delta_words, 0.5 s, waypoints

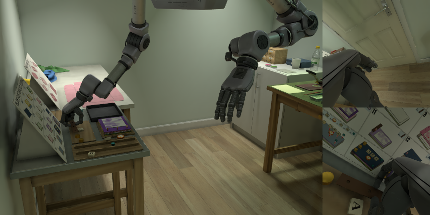R -420 576 1359, 3 100 1, -97 3 -24, 9, tips 15 28 109, 22 60 110, 5 45 63, -12 42 57, -27 39 52. L 210 329 893, 0 100 0, 63 0 78, 96, tips 15 12 123, 26 -105 124, 5 -106 125, -16 -106 122, -40 -102 103. Base. Camera 595, 0 33 94, 100 0 0

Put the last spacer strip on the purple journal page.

R right 92 up 25 near 31 tipaway 8 ccw 33 tipright 9 close 9t501506498i500495498m500500500r500500500l500501499 L right 1 tipaway 0 B500500500
